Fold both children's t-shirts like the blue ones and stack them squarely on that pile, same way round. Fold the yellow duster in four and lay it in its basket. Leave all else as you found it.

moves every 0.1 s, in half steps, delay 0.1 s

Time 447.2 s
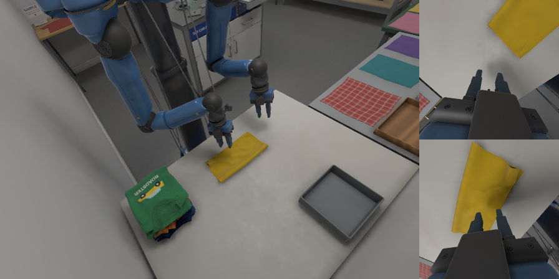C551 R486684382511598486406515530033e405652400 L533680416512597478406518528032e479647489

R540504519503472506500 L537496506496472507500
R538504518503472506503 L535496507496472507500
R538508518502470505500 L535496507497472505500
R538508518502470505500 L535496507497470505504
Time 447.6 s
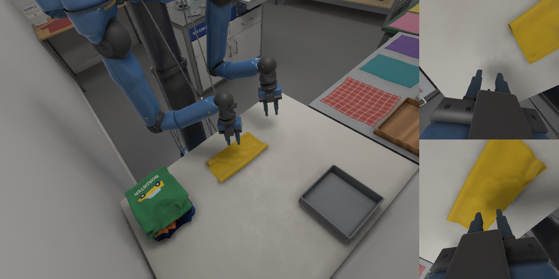C551 R495685386508599490401509508033e415652399 L542679418511597478401512506032e480649482

R536508517502470505500 L536496505497470505500
R536508517503472506500 L534496504497472505500
R536510517503472506500 L532496503497472505500
R535510516502470505500 L531498505496472507500
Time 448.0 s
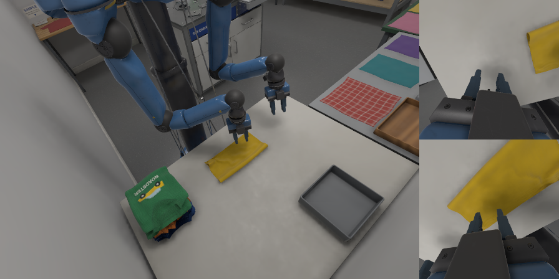C551 R504687389505600493401504485036e424651398 L550678419511597478402508483036e484650476

R534512518502470505500 L531498505496472507500
R534512518502472505500 L530496502497470505503
R533512515502472505500 L529496501497472505500
R533512515502470505500 L529496501495472504500
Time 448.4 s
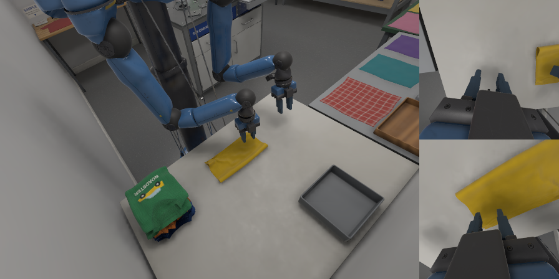C551 R512690393502600496407500463036e433650398 L557678419511597479408502461036e488651472

R528512515502472505500 L527496500495474504500
R525510513502476505500 L523498499497476505500
R522508509503480504500 L516498499498480504500
R515506506503486504500 L512498499498486504500
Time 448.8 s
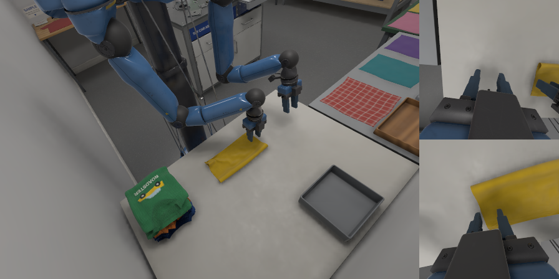C551 R518693396498600497417497444036e441648399 L563677419511597478417497444039e492652469

R507502504 L506498501499492502500
R502500501500498500500
hold
L498500499
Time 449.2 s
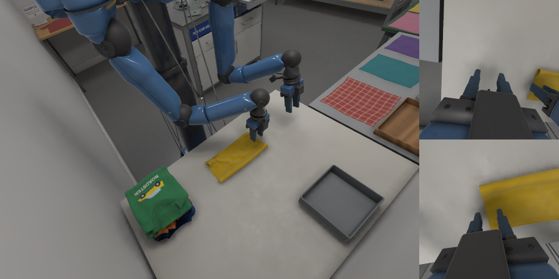C551 R521694397496600498421496438036e443647399 L564677419512597478422495438039e493652468

R499500502
R498512504
R495524504
R495528506
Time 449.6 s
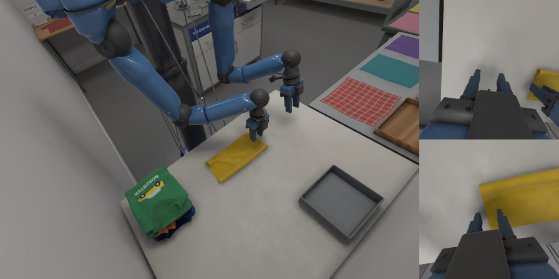C551 R520695397497600498421496438036e443647399 L564677419512597478422496438039e493652468

R495518506
R496502503
hold
R500502500
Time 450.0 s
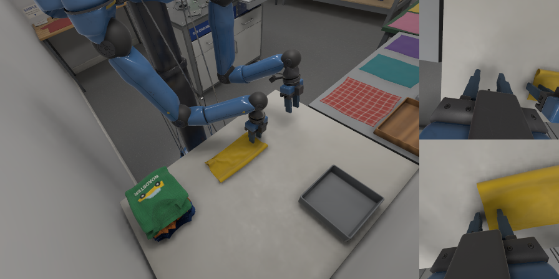C551 R519699398497600498421496438036e442647399 L564677419512597478422496438039e493652468

R499506502
R499504502
R498504499500500500495
R496506498
R495506497500500500490
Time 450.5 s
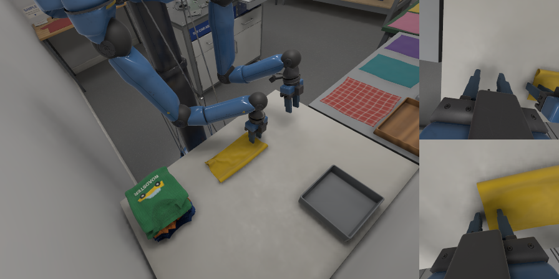C551 R519699398497600498421496438036e442647399 L564677419512597478422496438039e493652468

R494504495
R494504495500500500485
R495506497
R495504497500500500492
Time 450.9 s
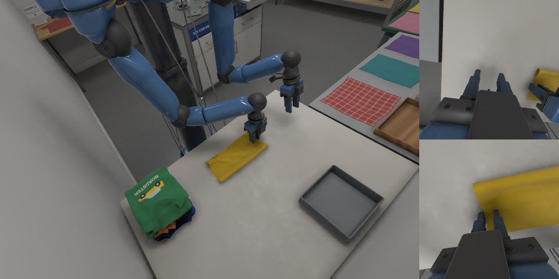C551 R518699397497600497421496438021e441648399 L564677419512597478422496438039e493652468

R494504495
R494506495500500500496
R493504496
R493504496502500501497
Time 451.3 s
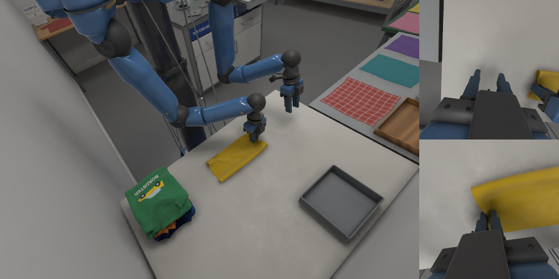C551 R518699397497600497421496438010e440648399 L564677419512597478422495438039e493652468

R494506495
R494506495
hold
R495504497
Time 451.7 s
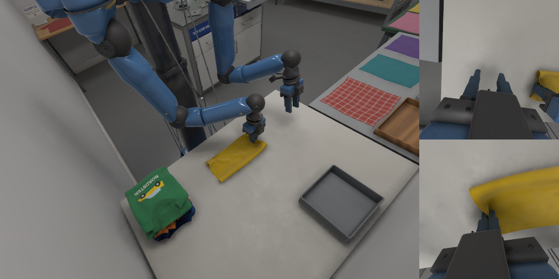C551 R517699396497600498421496438006e439648398 L564677419512597478422496438039e493652468

hold
hold
R498506499
hold
hold
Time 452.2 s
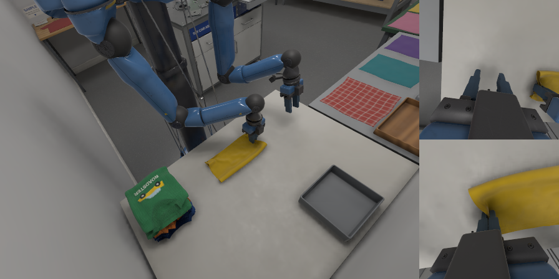C551 R516699396497600498421496438006e439648398 L564677419512597478422496438039e493652468

hold
R498504499
hold
hold
R498506499
hold
hold
R498504499
hold
hold
R498506499
hold
hold
hold
R498504499
hold
hold
R498506499
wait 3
R498504499
hold
hold
R498506499
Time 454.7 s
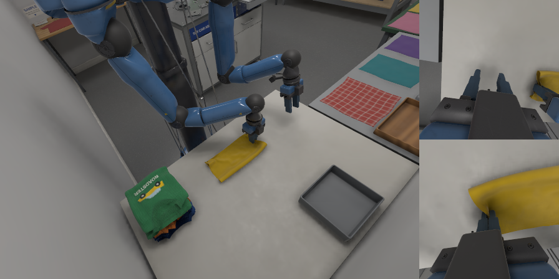C551 R516699396497600498421496438006e439648398 L564677419512597478422496438039e493652468

hold
hold
hold
R498504499
hold
hold
R498506499
hold
hold
hold
R498504499
hold
hold
R498506499
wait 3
R498504499
hold
hold
R498506499
hold
hold
R498494499502500496500
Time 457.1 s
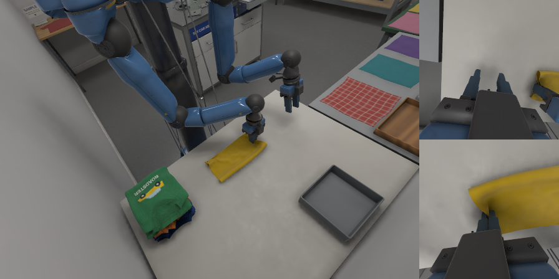C551 R516699396497600498421496438006e439648398 L564677419512597478422496438039e493652468

R495486497505500494500
R494474495507500490495
R494466495508500489500
R489462490511500488500
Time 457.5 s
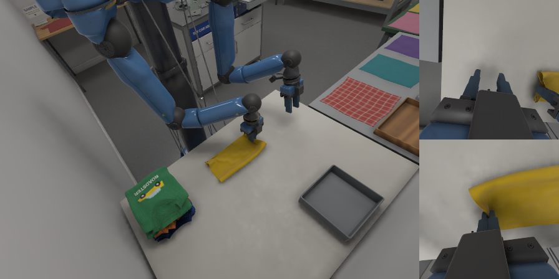C551 R515695395503600502421503438005e436649398 L564677419512597478422495438039e493652468

R486460488511500488500
R481462485511500488500
R478464482511500488500
R477468479508500489500
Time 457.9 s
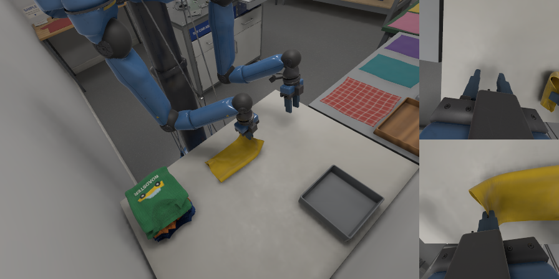C551 R512686392513599510422516439003e429651397 L564677419512597478422495438039e493652468

R474470480508500489500
R471472478510500489500
R470474475510500489500
R468480474508500489500
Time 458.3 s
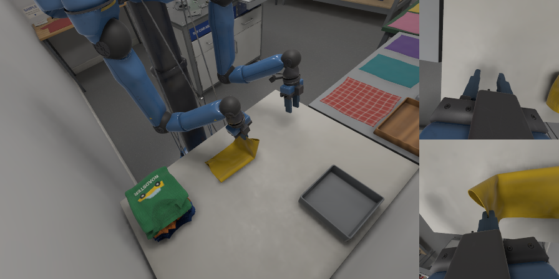C551 R505679388522596517424528441003e422652397 L564677419512597478422495438039e493652468

R468488474507500490500
R466496473507500490500
R465500473507500490500
R466500471509500491500
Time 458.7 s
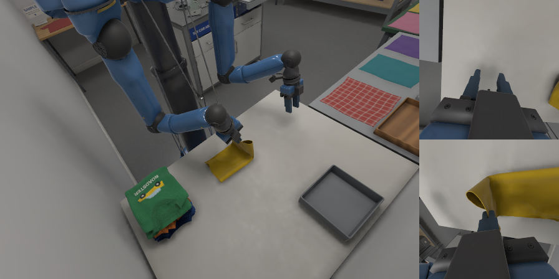C551 R498677382530593523427537443003e414652399 L564677419512597478422495438039e493652468

R466500471509500491500
R465504473506500492500
R468506474506500492500
R472514476506500492500
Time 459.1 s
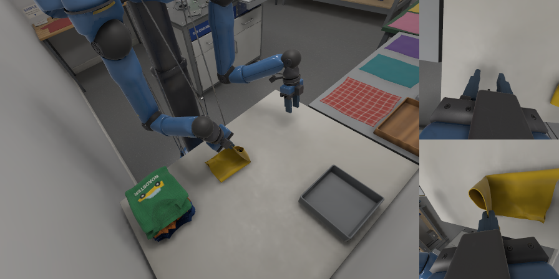C551 R490678376536589528430546445003e408652402 L564677419512597478422496438039e493652468

R473520479504500493500
R479518484502500496500
R486514488504500497500
R492508494
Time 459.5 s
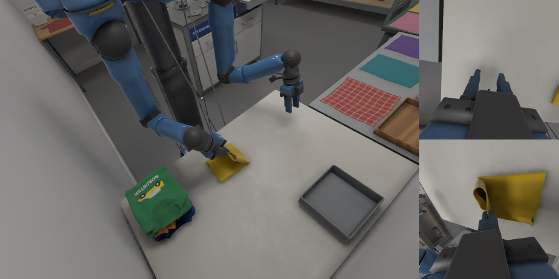C551 R485681372540586531433551447003e405651406 L564677419512597478422496438039e493652468

hold
hold
hold
hold
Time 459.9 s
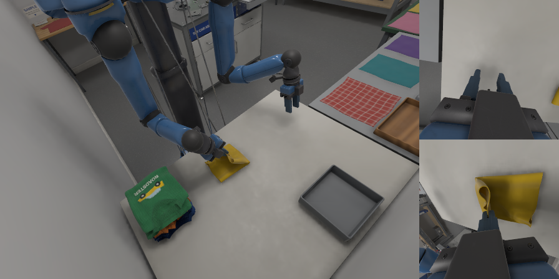C551 R484682371540586532433552447003e405651407 L564677419512597478422496438039e493652468

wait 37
R495502497
R490506493502500496500
R486512488503500495500
R482514486505502496500
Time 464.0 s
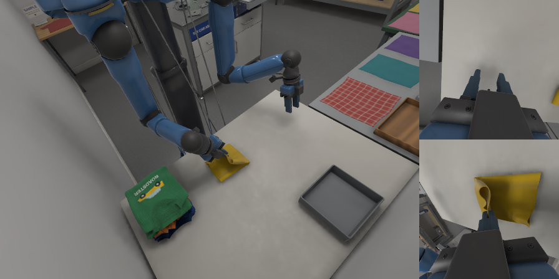C551 R483683370541585533433553447003e405651407 L564677419512597478422496438039e493652468

R481516485505502496500
R479520484504500493500
R479524484504500493500
R482524486505500494500
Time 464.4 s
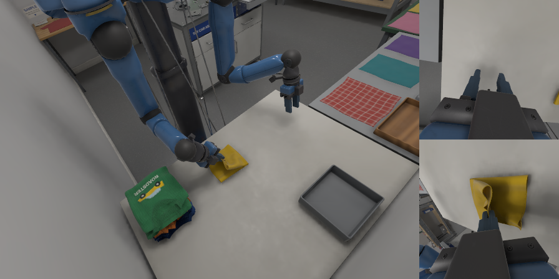C551 R479687367545582535436557449003e405651410 L564677419512597478422496438039e493652468

R484522487505500496500
R486520488505500496500
R489518492505500496500
R492512494503500495500
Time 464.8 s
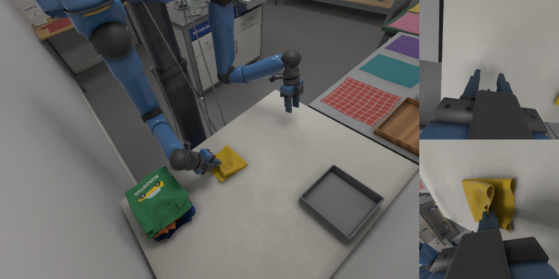C551 R475692364549579538438562452003e406651411 L564677419512597478422496438039e493652468

R496506495
hold
hold
hold
R498500499503500499500
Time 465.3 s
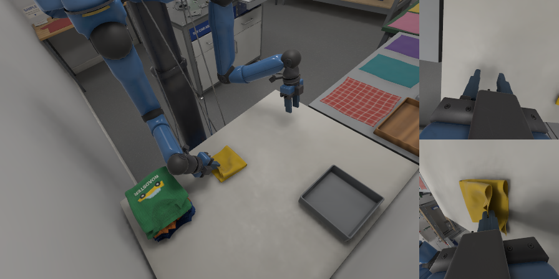C551 R474694363551577539440564452003e407651411 L564677419512597478422496438039e493652468

R495502497
R493502496503500499500
R494502495502498496500
R494502495502498496500
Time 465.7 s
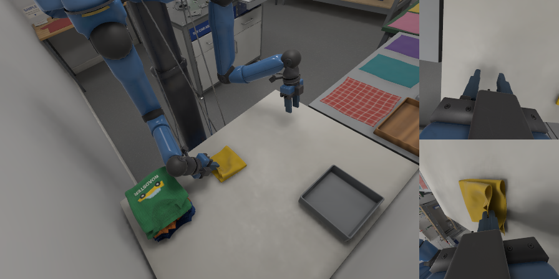C551 R473694363551576541440565454003e407651411 L564677419512597478422496438039e493652468

R495502497
R496502498503500499500
hold
hold
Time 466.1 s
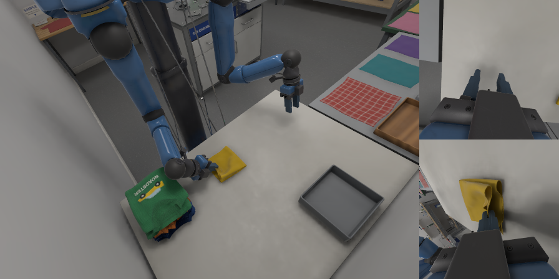C551 R472695362552574542442567454003e408651410 L564677419512597478422496438039e493652468

hold
R502496501498500499510
R504496502
R504496502
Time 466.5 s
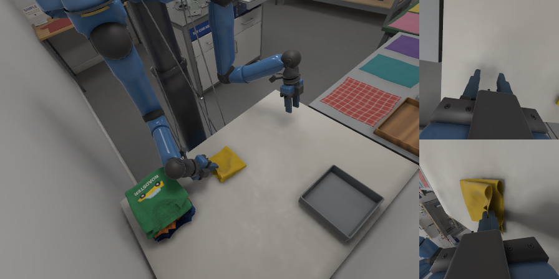C551 R472694362552574542442567454004e408651410 L564677419512597478422496438039e493652468

R504496502500502500507
R504496502
R504496502
hold
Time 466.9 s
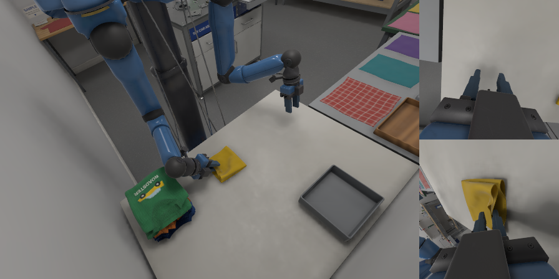C551 R473693362553574541441567454018e408651411 L564677419512597478422496438039e493652468

hold
hold
R492508494496500503500
R486516488495500504503
R479520484495498506500
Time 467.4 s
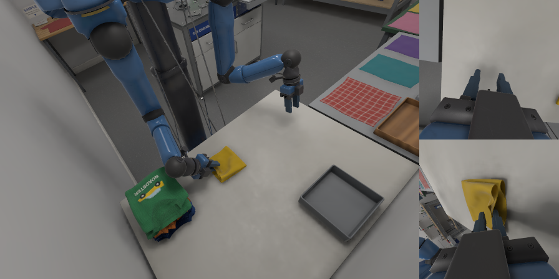C551 R472694362552575540441566453018e408651411 L564677419512597478422496438039e493652468

R473518479493498510500
R468510474488500514500
R466508473482502518505
R468500474479502518500
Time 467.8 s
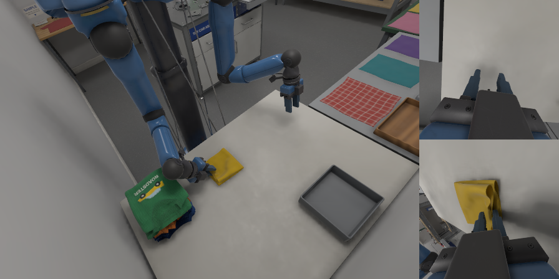C551 R467696358547581536437559449018e409651410 L564677420512597478422495438039e493652468

R473490474477502518504
R477470479474504516500
R480456483471504512500
R481452485471504508500
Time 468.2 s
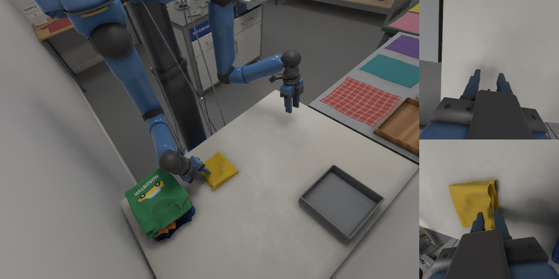C551 R460693352536591520429541442025e407651413 L564677419512597478422496438039e493652468

R482454486472504506503
R483458485471504503500
R483462485472504501500
R486464488475504500500
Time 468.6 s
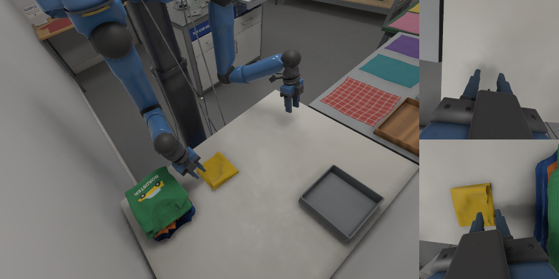C551 R456683349532595498426524437028e403649419 L564677419512597478422496438039e493652468

R487466491477504501500
R489472494481504501500
R493480496487502500503
R497490496491502500500
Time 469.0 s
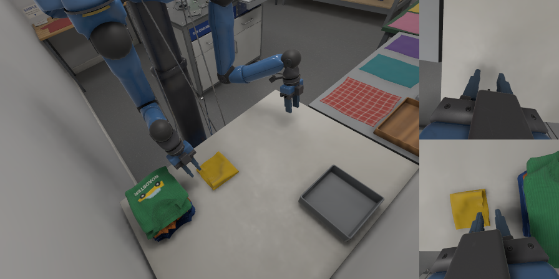C551 R453675347530593481423512437028e399647424 L564677419512597478422496438039e493652468

hold
R500500500500500500500
hold
hold
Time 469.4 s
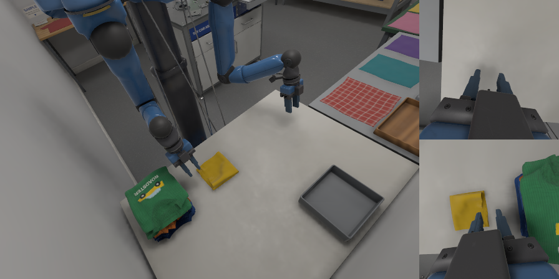C551 R453674347530593477423509437031e398647425 L564677419512597478422496438039e493652468

hold
L489500492
L475498483501500503500
L462498473503502504500
L451500463503502504500
